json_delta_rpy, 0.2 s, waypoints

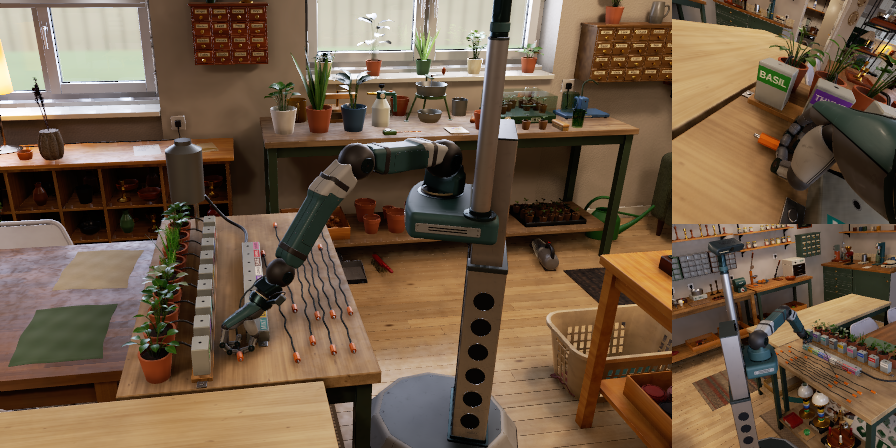R 509 588 -3, -12 40 -91, 92 38 4, 0, tips 18 36 106, 20 52 107, 6 44 71. Base. Camera -10 1789 909, 20 -90 -39, -98 -22 1

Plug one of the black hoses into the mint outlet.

{"arm": {"position": {"x": -0.8, "y": -0.1, "z": 4.7}, "rotation": {"roll": -0.3, "pitch": -1.1, "yaw": 1.5}, "thumb": {"thumb_x": 1.9, "thumb_y": 16.0, "thumb_z": -9.2}, "index": {"index_x": 2.5, "index_y": -14.7, "index_z": -10.1}, "middle": {"middle_x": 0.0, "middle_y": 0.0, "middle_z": -3.0}}, "base": {"forward": 0.2, "left": 0.0, "turn_left": 0.0}}
